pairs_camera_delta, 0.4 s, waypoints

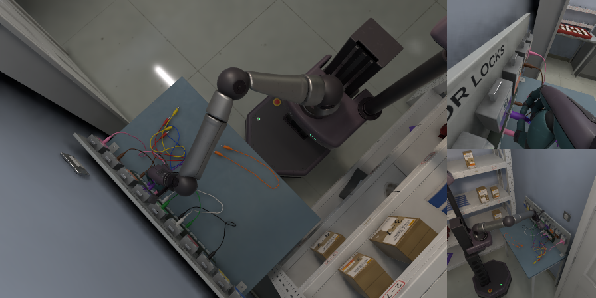R -261 136 1293, -27 48 83, -64 -74 22, 1, tips 17 35 106, 18 57 108, 7 45 63, -10 43 56, -22 42 51. Base. Camera 1497, 0 -15 -99

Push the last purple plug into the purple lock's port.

position x=-3 y=+3 z=-1 rotation rx=+0.0 ry=-0.1 rz=-0.3 grip=-1 thumb thumb_x=+2 thumb_y=+10 thumb_z=-5 index index_x=+2 index_y=-9 index_z=-5 middle middle_x=+0 middle_y=+0 middle_z=+1 ring ring_x=+0 ring_y=+0 ring_z=+0 little little_x=+0 little_y=+0 little_z=+0 | base forward=+0 left=+0 turn_left=+0.0
